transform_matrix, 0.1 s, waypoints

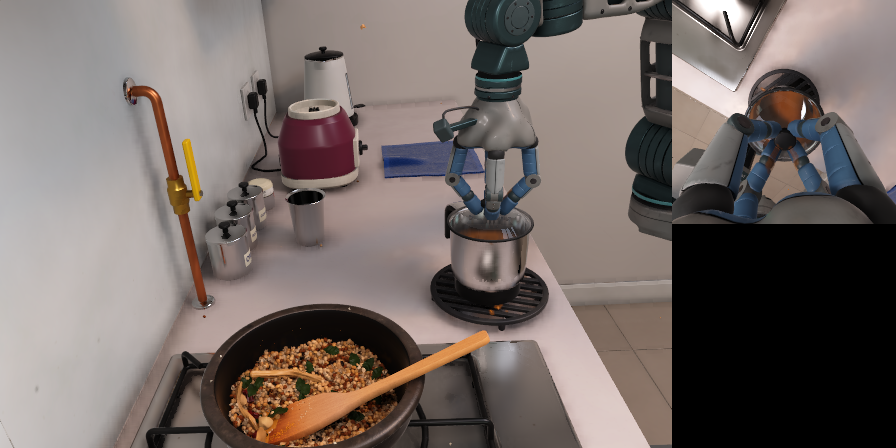R 499 20 157, 1 0 -100, -17 -98 0, 17, tips 0 -18 156, 20 0 156, 0 18 156, -16 0 156. Camera 664 766 520, 8 -89 -45, -100 -4 -8
matrix: 0.985 -0.174 0.006 0.499 -0.174 -0.985 0.000 0.020 0.006 -0.002 -1.000 0.157; gripper: 0.017; thumb: 0.000 -0.018 0.156; index: 0.020 0.000 0.156; middle: 0.000 0.018 0.156; ring: -0.016 0.000 0.156

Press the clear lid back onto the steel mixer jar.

matrix: 0.984 -0.181 0.007 0.499 -0.181 -0.984 0.002 0.019 0.007 -0.003 -1.000 0.157; gripper: 0.003; thumb: 0.000 -0.008 0.150; index: 0.003 0.000 0.147; middle: 0.000 0.001 0.147; ring: 0.000 0.000 0.147
